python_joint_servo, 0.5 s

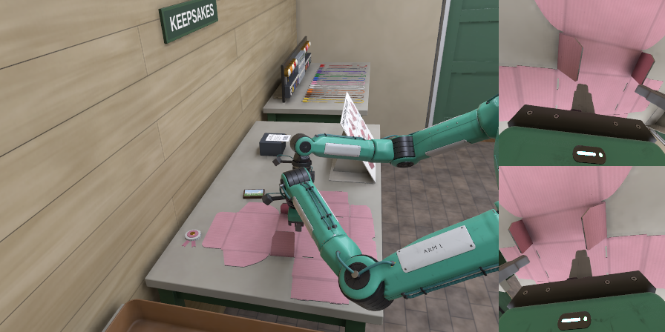R joints 52 19 -42 71 56 -98 21, 695 -142 89, -4 23 -97, 20 -95 -24, 0. L joints 55 13 -57 78 57 -89 63, 660 4 90, 6 -24 -97, 19 -95 25, 0. Torso joints 670. Base. Camera 338 981 861, 39 -80 -46, -91 -40 -8
right.servo_j([0.900, 0.324, -0.736, 1.240, 0.984, -1.709, 0.374])
right.gripper.move(0.000)
left.servo_j([0.956, 0.231, -1.003, 1.360, 0.991, -1.546, 1.091])
left.gripper.move(0.000)
torso.move(0.670)
base.move(0.000, 0.000, 0.000)

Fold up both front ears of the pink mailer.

right.servo_j([0.727, 0.619, -0.723, 1.644, 0.987, -1.791, 0.457])
left.servo_j([0.833, 0.436, -1.056, 1.816, 0.965, -1.745, 1.326])
